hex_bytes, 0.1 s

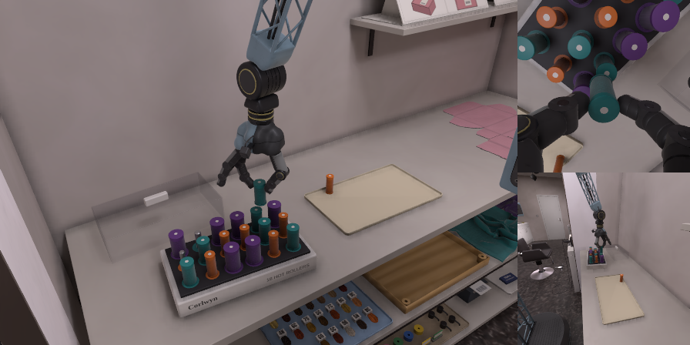R -27 547 853, -7 100 3, -91 -7 42, 26, tips 0 -26 176, 30 94 177, 0 23 178, -30 108 171. Camera 750, -3 52 86, 100 5 0

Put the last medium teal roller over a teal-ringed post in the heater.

8EB8D18148188027ECEC0800800800800800800800800800800800800
